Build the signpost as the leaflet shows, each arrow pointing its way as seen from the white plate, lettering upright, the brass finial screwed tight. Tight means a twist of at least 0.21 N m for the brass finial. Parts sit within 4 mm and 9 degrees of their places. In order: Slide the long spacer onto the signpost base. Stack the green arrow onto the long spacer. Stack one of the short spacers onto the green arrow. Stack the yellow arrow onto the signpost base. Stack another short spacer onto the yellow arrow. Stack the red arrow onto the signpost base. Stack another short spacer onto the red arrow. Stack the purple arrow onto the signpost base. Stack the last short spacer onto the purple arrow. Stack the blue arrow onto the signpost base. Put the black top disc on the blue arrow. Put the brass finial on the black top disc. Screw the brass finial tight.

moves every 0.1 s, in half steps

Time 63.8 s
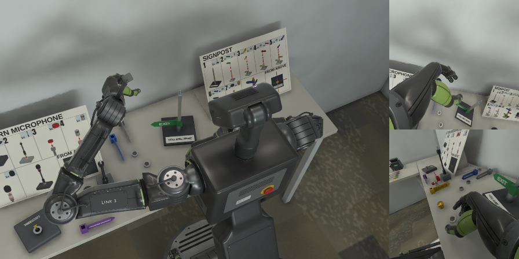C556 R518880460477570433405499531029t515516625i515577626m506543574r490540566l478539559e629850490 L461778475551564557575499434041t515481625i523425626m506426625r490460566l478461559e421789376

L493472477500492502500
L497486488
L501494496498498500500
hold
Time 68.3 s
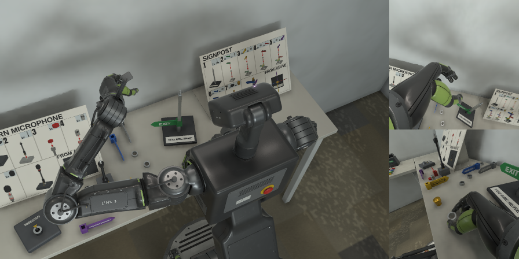C556 R513891459477571433405500532010t516529624i515565625m507543566r490540558l479540553e624854487 L460775472548565559578499437041t515481625i523425626m506426625r490460566l478461559e421788376

R510432537498510500500t500504499i501496499m500501498l500501499
R514418560498514500500m500501500r499501501l500501501
R516414580498516500500m500500502
R517412593498518502500r500501502l500500502
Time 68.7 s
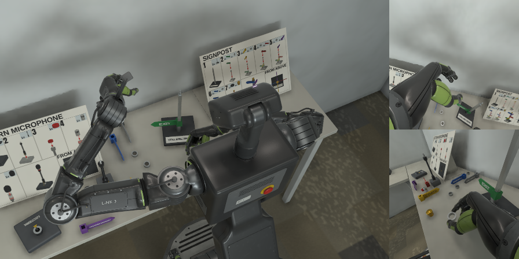C556 R515873474469570436410500543011t516529624i516565625m507544566r490541559l478541553e629847493 L460775472548565559578499437041t515481625i523425626m506426625r490460566l478461559e421788377

R515412593498516502500t500505499i500494499
R511412592498512500500i500495499r500500501
R506410589500510500500
R500406588500508500500m500500501
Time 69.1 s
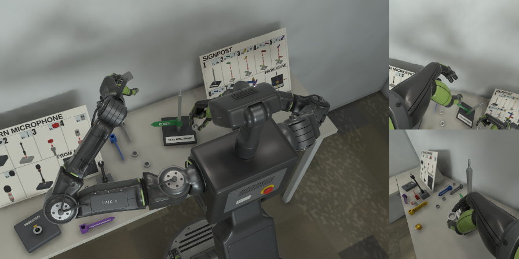C556 R517853495463570439414499551011t515529624i515565625m507544567r490542560l478541554e632836501 L460775473548565559578499437041t515481625i523425626m506426625r490460566l478461559e421788376

R491404586500506500500
R484402584502506500500t501504499
R477404577
R472412568502502500500
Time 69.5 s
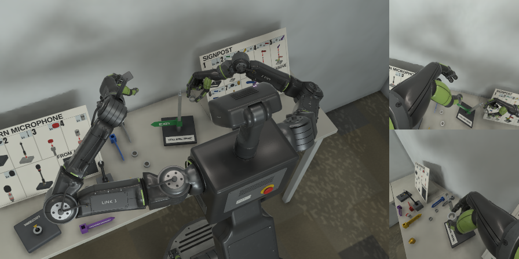C556 R513833513461570440416500554011t516529624i515565625m507544567r490542560l478541554e624828510 L460775473548565559578499437041t515481625i523425626m506426625r490460566l478461559e421788376

R471422554
R474440539502502500500
R481462523
R488476511
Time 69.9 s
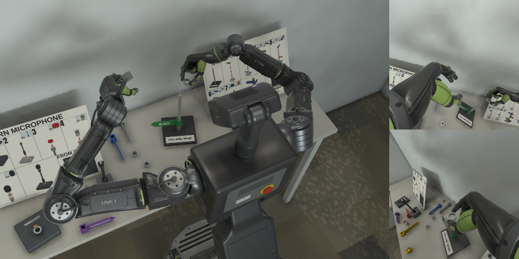C556 R507821521462571441416500554011t516529624i515565625m507544567r490542560l478541554e614822516 L460775473548565559578499437041t515481625i523425626m506426625r490460566l478461559e421788376

R497488503
R500496500
hold
hold
R494500485
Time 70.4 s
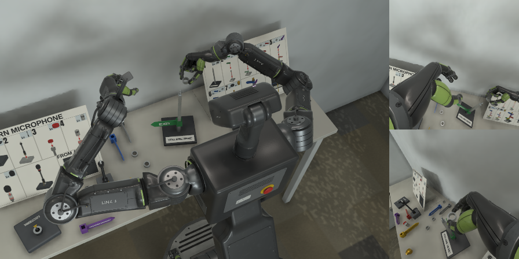C556 R506821521461571441416500555011t516529624i515565625m507544567r490542560l478541554e613821517 L460775473548565559578499437041t515481625i523425626m506426625r490460566l478461559e421788376

R487502472500500502500
R483504463
R481510461500500502500
R485516473
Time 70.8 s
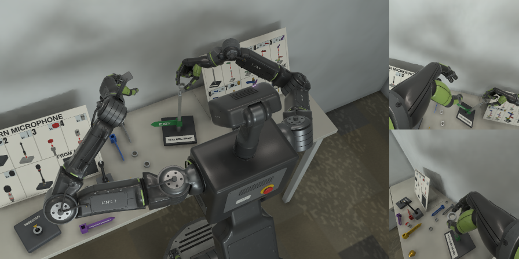C556 R502822514461571441416499555011t516529624i515565625m507544567r490542560l478541554e611823516 L460775473548565559578499437041t515481625i523425626m506426625r490460566l478461559e421788376

R495522487
R501528496
R504534499
R504546499
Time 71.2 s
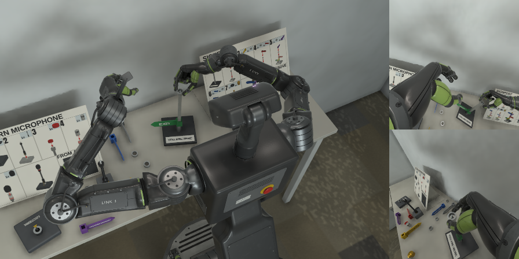C556 R501829513460571441416498555011t516529624i515565625m507544567r490542560l478541554e612826515 L460775473548565559578499437041t515481625i523425626m506426625r490460566l478461559e421788376

R504558499
R504572499
R502580500
R502586500
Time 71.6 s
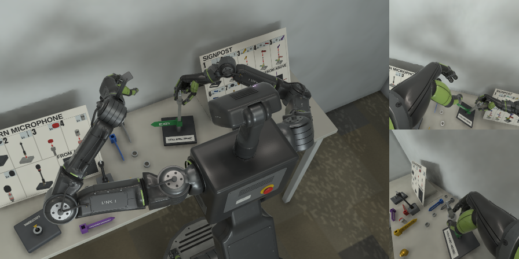C556 R501844513460571441416499555011t516529624i515565625m507544567r490542560l478541554e614833511 L460775473548565559578499437041t515481625i523425626m506426625r490460566l478461559e421788376

R502588500
R502584498t500505499
R503580497t500506499i501494498
R504566499t500507499i501493498m500501499r500500499l501500499
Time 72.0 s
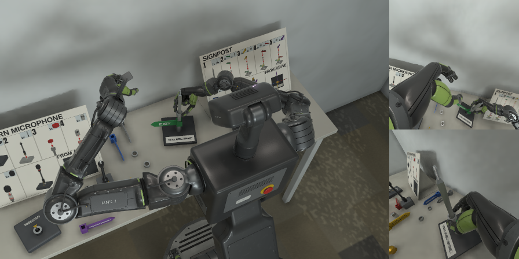C556 R501864512460570441416498555011t516529624i515565625m507544567r490542560l478541554e615840506 L460775473548565559578499437041t515481625i523425626m506426625r490460566l478461559e421788376

R502552500t501506499i501494499m500501498
R502534500t500505499i500495499
R502520500t500504499i500495499m499500500
Rm500499501r500500501l500500501
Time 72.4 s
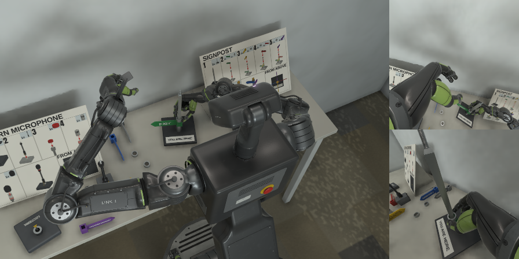C556 R501872513460570441416498555011t516529624i515565625m507545566r490541559l479541553e614843503 L460775473548565559578499437041t515481625i523425626m506426625r490460566l478461559e421788376

Rm500499502
R504500499i501495499
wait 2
Rt500505499 Lt500503501i500496501m500504498
Lt500512501i497486501m499517488
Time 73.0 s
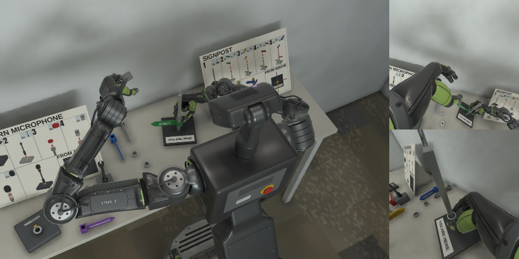C556 R501873513460570441416498555011t516529624i515565625m507543567r490541560l478541554e614843503 L460775473548565559578499437043t515483625i523422626m506429624r490460566l478461559e421788376

Lt500523500i495476500m499529468
Lt500526498i494475498m500524459
Lt500519497i494484496m501512465
hold
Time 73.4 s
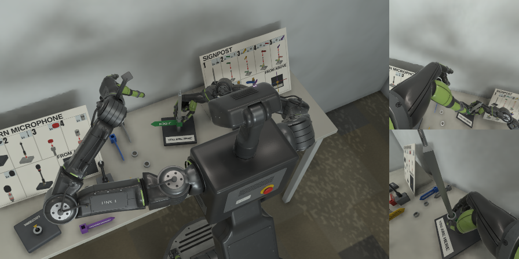C556 R501873513460570441416498555011t516529624i515565625m507543567r490541560l478541554e614843503 L460775473548565559578499437068t515510624i516397625m506457579r490460566l478461559e421788376

Lm501500493
hold
Li500496499m500500499
Rt500505499i500494499m500501499r500500499
Rt500506498i501493498l500500499
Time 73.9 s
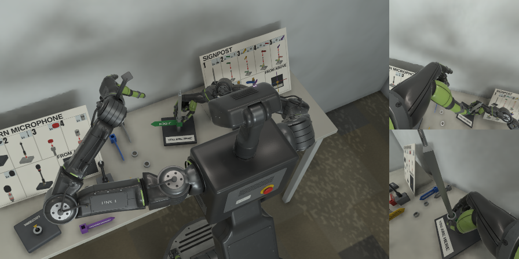C556 R501873513460570441416498555011t516529624i515565625m507544567r490541560l478541554e614843503 L460775473548565559578499437071t515512623i515395624m506457575r490460566l478461559e421788376

Rt500507498i501491498m500501498r500501498l500500498
Rt500506499i501493499 L503500497500502500500t500490502i500505502
Rt500502500i500498500m500499500r500500501l500500501 L498512492500506500500t500483502i500511502
R502498498t500499500i500502500m500499501 L495526487500512500500t500485501i500513501
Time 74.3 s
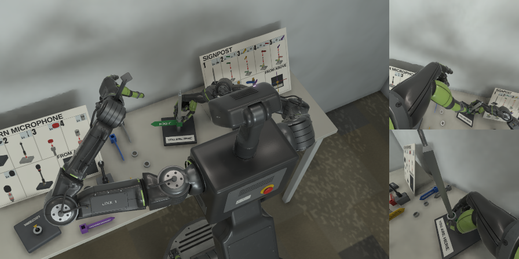C556 R501873513460570441416498555011t516529624i515565626m507544565r490542558l478541553e614843503 L460776472550565558577499436060t515503625i515400625m506457575r490460566l478461559e422788374

Rt500497500i500504500m500500501 L491542479500522500500t500489500i500512500
R502496500t500495500i500505500 L490556476500532500500t500490500i500510500
R505490505t500490500i500510500m500500502r500500502l501499502 L492560475502538500500t500489500i500512500
R509484512t499492500i500507500m500500506l501498503 L497558478502540500500t500495500i500511500
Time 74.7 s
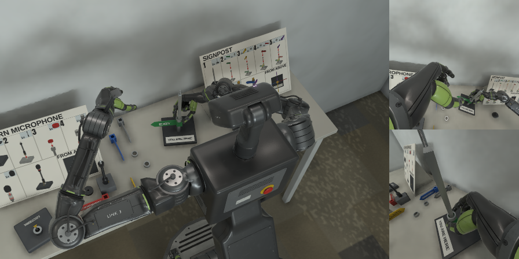C556 R502872513460570441416498555020t516523624i515572626m507544567r490542560l478540555e615843504 L458788467562564545560498420037t515488625i515416626m506457575r490460566l478461559e428791358

R515472521t499495500r500500502l501499504 L502558481500542502500t500497500i500504500
R521460530m499500505r500500502l500499502 L507558484500546502500t500498500i500503500
R526452535r500500502l500500502 L509558486500550502500
R528446535r500500502 L511558485500552502500i500504500
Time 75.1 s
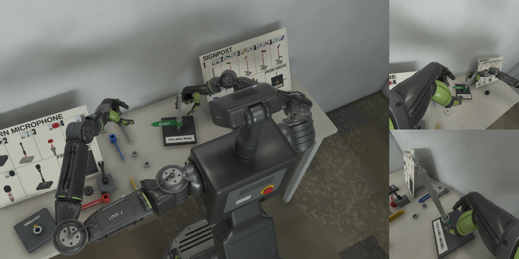C556 R506864519460570441416498555027t515518624i515576626m506544573r490541563l479539558e617839506 L459801462574564522530499404030t515485625i515422626m506457575r490460566l478461559e430791355

R532434523500506500500m500500501 L517558486500556502500t501489498i501513498m500500498r500500498l501499498
R540420511500512500500r500499501 L521562485501560504500t500499500i500500499m500500499r500500501l501500500
R545406500498520502500r500499501 L522562487501564506500t500501500i500496500r500500501
R550396493497528503500 L524562486501566506500i499493501m500500501l500500501
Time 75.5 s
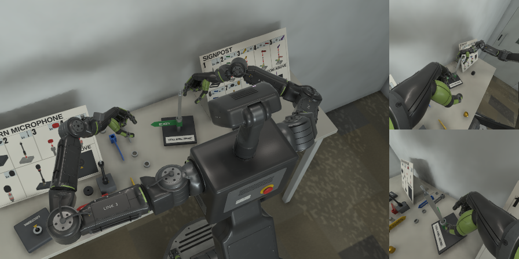C556 R513847523454570445422498563027t515518624i515576626m506544574r490541565l479539559e626831508 L462815458575565488485499401025t515481624i515425625m506457573r490460566l479461559e425793365

R552394494497532503500r500499501 L525562486501566504500
R553394500497534503500 L528562487503566503500
R554400512495536503500 L528560487503566505500e481520588
R556402522495540505500 L527560485503566505500
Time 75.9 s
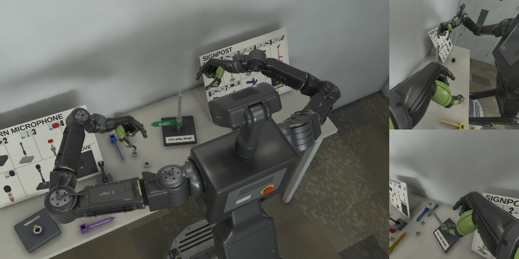C556 R524825524440568458442499581027t515518624i515576626m506544574r490540566l479539559e639820506 L467830453559567454438500421028t515483624i515423625m506457574r490460566l479461559e420798383

R559404536497542505500 L529558485505568505500
R562410545497544503500 L529558485505568505500
R562418545497544503500 L527558484505566505500
R561420541498542502500 L529558481507566505500
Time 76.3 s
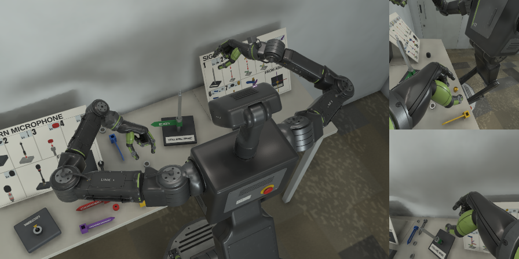C556 R538805535427565480472499596027t515518624i515576626m506544574r490540566l479539559e647809503 L472843449527570434407500463028t515483624i515423625m506457574r490460566l479461559e420804402

R555428526498536502500 L526556480509566504500e515524575
R548442512498530502500 L524556478511566502500e518522568
R537458500500520500500 L523556476512568499500e521526563
R525474494500512500500 L521556475512566499500e523530556
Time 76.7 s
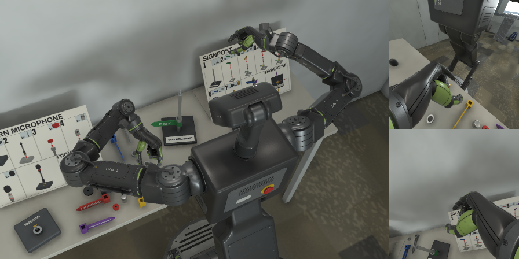C556 R548792539423564496495500600027t515518624i515576626m506544574r490540566l479539559e651803501 L476856445492576435401501513028t515483624i515423625m506457574r490460566l479461559e423810417

R511486495 L517554474512566497500e524528550
L513552475513566495500e522522544
L510552471513566493500e517508539
R499498496 L503548469512566491500e513500532
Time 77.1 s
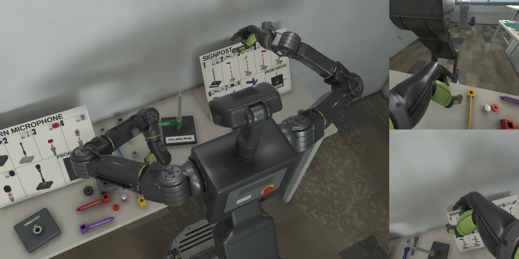C556 R550791539423564498498500600027t515518624i515576626m506544574r490540566l479539559e651802501 L478869440466582453420501560028t515483624i515423625m506457574r490460566l479461559e428815427

L497542468513564487500e510492524
L491536469513560485500e502494510
L485524471511552483500e497498495
L482510473509540484500e489496480
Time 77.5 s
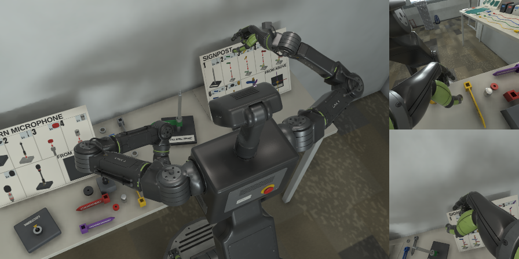C556 R550791539423564498497500600027t515518624i515576626m506544574r490540566l479539559e651802501 L476877434460589479456501590028t515483624i515423625m506457574r490460566l479461559e429814429

L483502479505528487500e488488482
L487498487504518491500e491484490
L492498494501510496500
hold
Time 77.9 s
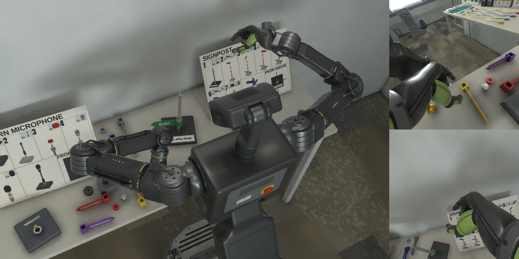C556 R550790539423564498497500600027t515518624i515576626m506544574r490540566l479539559e651802501 L473878432465593488471501596028t515483624i515423625m506457574r490460566l479461559e427811427

hold
hold
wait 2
L497498497
R497496495 L495498495
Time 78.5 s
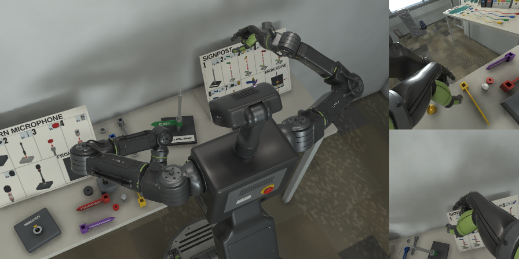C556 R550791539423564498497500600027t515518624i515576626m506544574r490540566l479539559e651802501 L473878432465593487471502596028t515483624i515423625m506457574r490460566l479461559e427812426

hold
R499498496 L500500498
hold
hold
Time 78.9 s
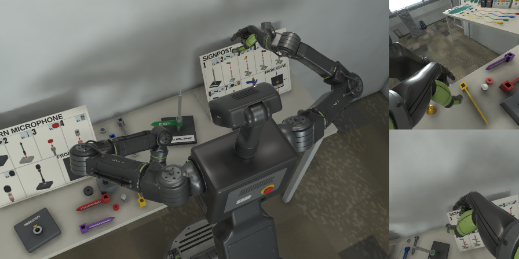C556 R549790539423564498497500600027t515518624i515576626m506544574r490540566l479539559e651802501 L473878432465593487471502596028t515483624i515423625m506457574r490460566l479461559e427812426

L496510491t500496500i500503500
L492522483t501486498i501513498m500500498r500500498l500500499
L489532478t500495499i500505499m500499500r500500499l500501500
L487538478t501485497i502515497m500500498r500500498l500500498
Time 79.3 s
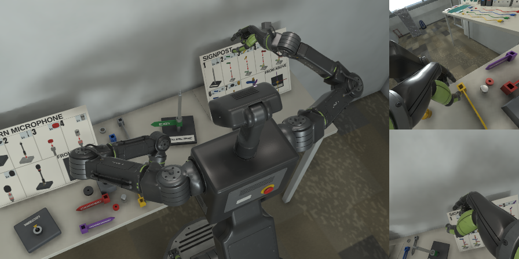C556 R549790539423564498497500600027t515518624i515576626m506544574r490540566l479539559e651802501 L471883428465593487471502596016t516474623i515431624m506456573r490460565l479461559e426814424

L491538486502498500500t499505501i499496501m500500501r500500501l500500501
L494534493i499495501
L497526497m500500502
L500520498
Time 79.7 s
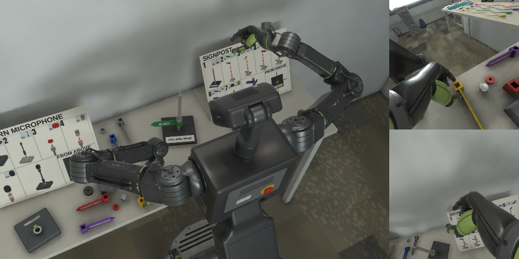C556 R549790539423564498497500600027t515518624i515576626m506544574r490540566l479539559e651802501 L470891427465593488470501595021t514478624i515428625m506457574r490460566l478461560e426817422

hold
L499502496
hold
hold
Lt501494500i500504500
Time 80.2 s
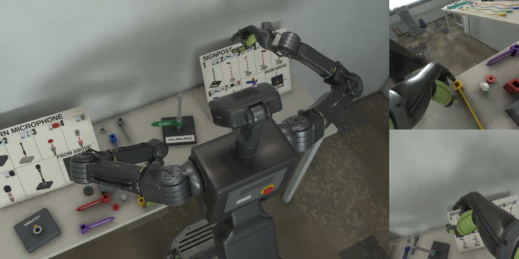C556 R549790539423564498497500600027t515518624i515576626m506544574r490540566l479539559e651802501 L470892427465593488470501595022t514479624i515428625m506457574r490460566l478461560e427818422

hold
Li500504500
Lt500496500i500504500
Lt500496500i500504500
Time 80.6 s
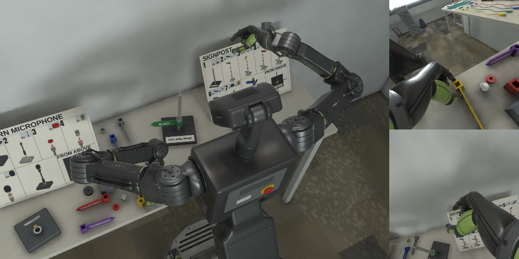C556 R549790539423564498497500600027t515518624i515576626m506544574r490540566l479539559e651802501 L470892427465593488470501595013t515473624i515432625m506457574r490460566l478461560e427817422

Lt500496500i500504500
Lt500496500i500504500
Lt500496499i500504499m500500499l500500499
Lt501489497i502511497m500500497r500500497l501500498
Lt502482494i503518494l501500497
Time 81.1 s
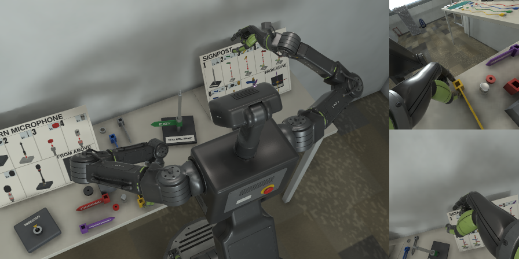C556 R549790539423564498497500600027t515518624i515576626m506544574r490540566l479539559e651802501 L470891427465593488470501595009t515470624i515435625m506457573r490460565l479461559e427817422

Lt502481494i503518494m500500497r500500497
Lt502481493i503519493m500500497r500500497l501500497
Lm500500497r500500497
Lm500500497r500500497l500500498
